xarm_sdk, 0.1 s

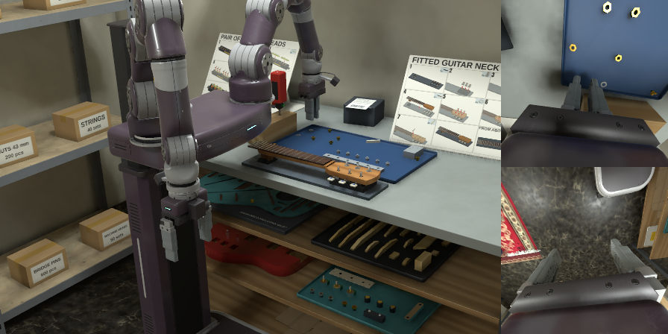R 299 -337 87, 0 0 -100, 0 100 0, 94. L -3 588 68, 1 0 -100, -4 -100 0, 18. Base. Camera 1188 -1164 767, -60 70 -39, 77 63 -5
right.set_servo_cartesian([299.5, -336.7, 87.2, 179.9, -0.1, -180.0])
right.set_gripper_position(850)
left.set_servo_cartesian([-2.5, 587.9, 68.4, -179.9, -0.4, -2.5])
left.set_gripper_position(166)
base.move(0.0, 0.0, 0.0)

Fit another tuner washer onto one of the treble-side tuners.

right.set_servo_cartesian([299.7, -337.0, 87.0, 180.0, 0.0, -180.0])
left.set_servo_cartesian([-18.2, 599.6, 55.4, -179.4, 0.2, -2.5])
